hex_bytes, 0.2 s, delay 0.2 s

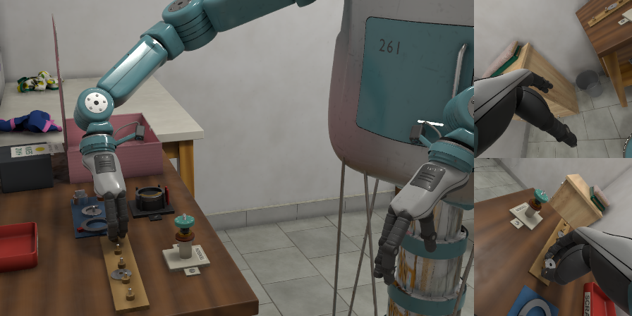R -220 472 971, 0 100 0, 30 0 -95, 18, tips 15 30 124, 24 62 125, 6 65 125. L 241 406 742, 0 100 0, 75 0 66, 96, tips 15 12 123, 21 -106 124, 4 -106 125. Camera 1306, 0 33 94, 100 0 0

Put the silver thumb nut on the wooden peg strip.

8007FF800800800800C477FD7EE8048058167FF801815802800800800800800800000800800800800800800800800800
